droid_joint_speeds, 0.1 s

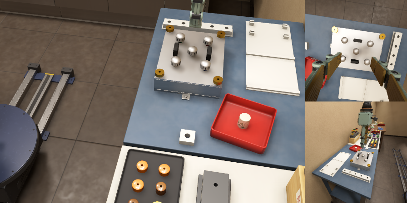R joints -4 46 87 0 46 4, 902 65 217, 0 0 -100, 0 100 0, 90. Torso joints 227. Camera 916 -806 782, -10 66 -74, 99 17 1

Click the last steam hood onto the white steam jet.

done
